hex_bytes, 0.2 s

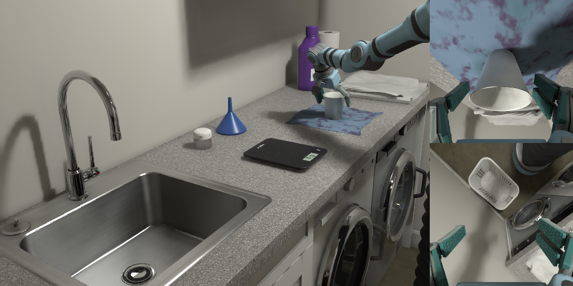R 1100 364 1747, 0 100 0, -99 0 -14, 120. L 430 517 1693, 37 87 34, -68 0 73, 110. Camera 580, -2 36 93, 100 5 0

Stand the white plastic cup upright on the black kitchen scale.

80080080080080080000080180280780D7FD7EC1B6
